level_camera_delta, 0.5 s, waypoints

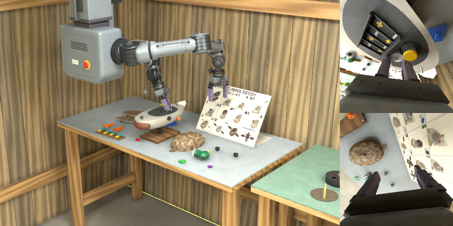R 258 888 2744, 0 100 -1, 81 1 58, 94. L -23 972 2827, 36 93 -8, 20 0 98, 33. Base. Camera 1941, 0 34 94, 100 1 0

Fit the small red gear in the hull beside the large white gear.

R500500500 L500502500500500500515
